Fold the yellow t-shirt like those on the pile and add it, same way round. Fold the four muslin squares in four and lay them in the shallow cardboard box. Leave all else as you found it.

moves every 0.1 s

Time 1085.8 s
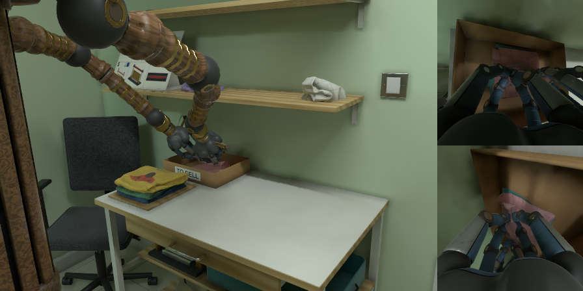C515 R489630663525575562407536493003t500489678i513502679m503512677r490498677e485520532 L468629679561573532575434508000t500504678i512499676m499486678r487501676e361503618

R493508489496500503500 L493509491496501504500
R494507489495500504500e492503502 L493508490495500504500
R493507489495500504500 L493506489495500504500
R494504490496500503500 L494504490496500504500
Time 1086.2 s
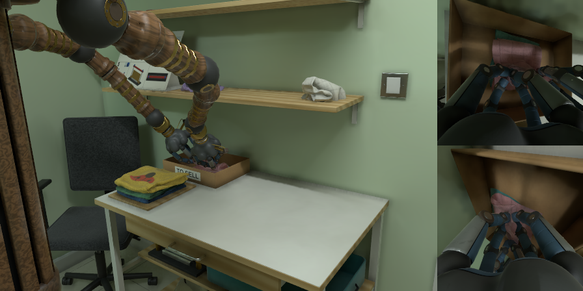C515 R486634659521580556405531491003t500489678i513502679m503512677r490498677e485520532 L465633675557578526578439512000t500504678i512499676m499486678r487501676e366499618

R494503490496500503500 L495504492497500504500e512499497
R495501492497500503500 L496503493497500503500e508504498
R496501493498500502500 L494504493497500503500
R498501494 L494503494
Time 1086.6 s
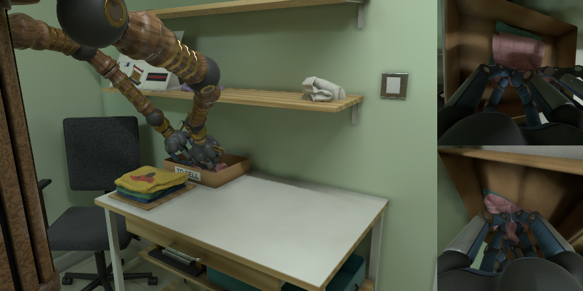C515 R484636656518583553404527490003t500489678i513502679m503512677r490498677e485521531 L463634672554581523580442514000t500504678i512499676m499486678r487501676e368497618

hold
R499498497 L500498498499500501500
L501498499
hold
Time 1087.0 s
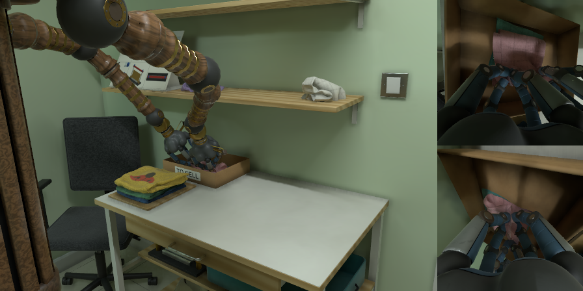C515 R484636656518583553404527490003t500489678i513502679m503512677r490498677e486521531 L463635672554582522581443515000t500504678i512499676m499486678r487501676e369497618

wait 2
Rt500521486i468498477m497472480r529502479 Lt500479485i473501482m501530479r527499482
Rt500511492i480498486m497483489r517502488 Lt500492493i484501491m501519489r516499491
Rt500499498i497498496m497499498r500502498 Lt500508500i499501500m501503498r501499500
Rt500494501i505498500m497506502r492502502 Lt500508499i505500502m501496501r495498502
Rt500494502i506498501m497507503r492502502 Lt500513501i506499503m501494502r495497503
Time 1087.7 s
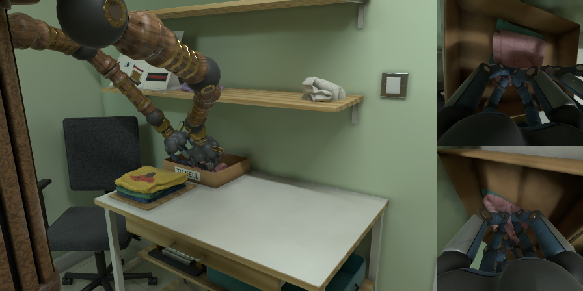C515 R484636656518583553404527490008t500486678i513501678m501514677r487499677e486521531 L463635672554582522581443515004t500511678i514501677m500487677r485502678e369497618

Rt500495502m498506503r493502502 Lt500507501r496498502
Rt500498500m500502501r497500500 Li502500501m500498501r499500501
Ri500499500r499500500
Rt500498500i502500500m501502500r498500500 Lt500503500i503500500m500497500r497500500
R500498497t500498500r498500500
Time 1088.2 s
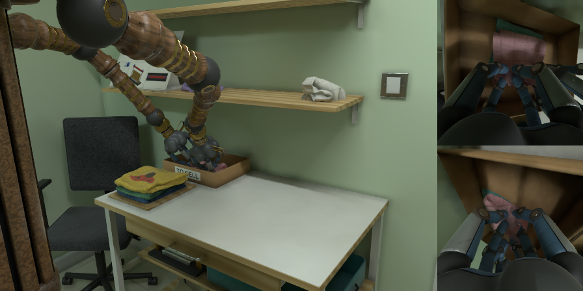C515 R484636656518583553404527490019t500480679i519500679m500519679r481500679e486521531 L463635672554582522581443515019t500519679i519500679m500481679r481500679e369497618

R501498496t500496500i505500500m500504500r496500500 L499499499t500504500i504500500m500496500r496500500
Rt500496500m500504500r496500500 L498499499t500504500i504500500m500496500r496500500
R500498496t500496500i504500500m500504500r496500500 L498498499t500504500i504500500m500496500r496500500
R500497496t500496500i504500500m500504500r496500500 L498497499t500504500i504500500m500496500r495500500
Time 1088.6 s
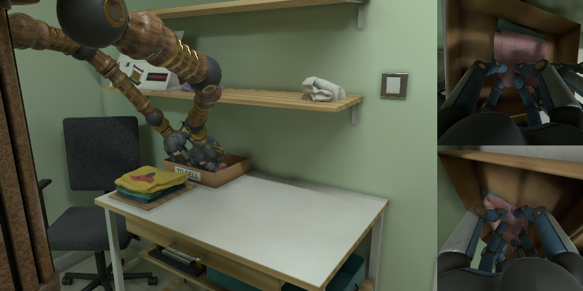C515 R484636655518583553404527490028t500476679i524500679m500524679r476500679e486520531 L462635672554582522581443515028t500524679i524500679m500476679r476500679e368497618

R501496495t500496500i504500500m500504500r496500500 L498495499t500503500i504500500m500496500r496500500
R502494494i504500500 L497494499t500503500i504500500m500496500r496500500
R501492493m500502500r498500500 L496493499r498500500
R500491493 L495491498
